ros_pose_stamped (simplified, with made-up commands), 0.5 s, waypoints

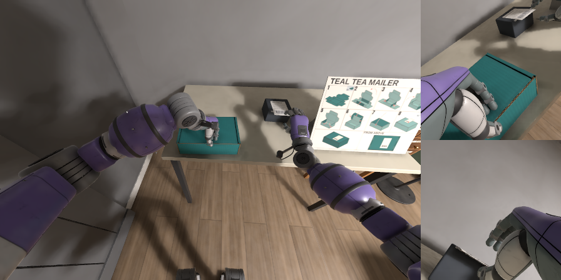R 648 -345 91, 88 -8 -47, 46 -4 88, 36, tips 15 21 124, 21 72 125, 4 72 126, -13 73 122. L 521 -9 94, -13 -12 -98, -92 37 7, 20, tips 15 -29 125, 21 -64 126, 4 -64 125, -13 -65 121. Base. Head 0 50. Camera 167 0 517, 64 0 -77, 0 -100 0
right_pose: {position: {x: 0.6483, y: -0.3454, z: 0.0910}, orientation: {x: 0.633, y: 0.576, z: 0.348, w: 0.381}}
right_gripper: {position: 0.0360}
right_thumb: {thumb_x: 0.0149, thumb_y: 0.0212, thumb_z: 0.1242}
right_index: {index_x: 0.0209, index_y: 0.0722, index_z: 0.1255}
right_middle: {middle_x: 0.0041, middle_y: 0.0723, middle_z: 0.1257}
right_ring: {ring_x: -0.0128, ring_y: 0.0728, ring_z: 0.1219}
left_pose: {position: {x: 0.5206, y: -0.0092, z: 0.0943}, orientation: {x: 0.559, y: -0.824, z: 0.015, w: 0.087}}
left_gripper: {position: 0.0203}
left_thumb: {thumb_x: 0.0149, thumb_y: -0.0290, thumb_z: 0.1245}
left_index: {index_x: 0.0209, index_y: -0.0642, index_z: 0.1257}
left_middle: {middle_x: 0.0040, middle_y: -0.0644, middle_z: 0.1249}
left_ring: {ring_x: -0.0126, ring_y: -0.0647, ring_z: 0.1213}
base: {forward: 0.0000, left: 0.0000, turn_left: 0.000}
head: {pan: -0.001, tilt: 0.872}

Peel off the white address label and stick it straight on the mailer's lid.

right_pose: {position: {x: 0.6569, y: -0.3454, z: 0.0871}, orientation: {x: 0.633, y: 0.576, z: 0.348, w: 0.381}}
right_gripper: {position: 0.0349}
right_thumb: {thumb_x: 0.0149, thumb_y: 0.0222, thumb_z: 0.1243}
right_index: {index_x: 0.0209, index_y: 0.0712, index_z: 0.1255}
right_middle: {middle_x: 0.0041, middle_y: 0.0713, middle_z: 0.1257}
right_ring: {ring_x: -0.0128, ring_y: 0.0718, ring_z: 0.1219}
left_pose: {position: {x: 0.5196, y: -0.0092, z: 0.0850}, orientation: {x: 0.559, y: -0.824, z: 0.014, w: 0.088}}
left_gripper: {position: 0.0205}
left_thumb: {thumb_x: 0.0150, thumb_y: -0.0294, thumb_z: 0.1240}
left_index: {index_x: 0.0209, index_y: -0.0643, index_z: 0.1258}
left_middle: {middle_x: 0.0041, middle_y: -0.0654, middle_z: 0.1263}
left_ring: {ring_x: -0.0121, ring_y: -0.0643, ring_z: 0.1213}
base: {forward: 0.0001, left: 0.0000, turn_left: 0.000}
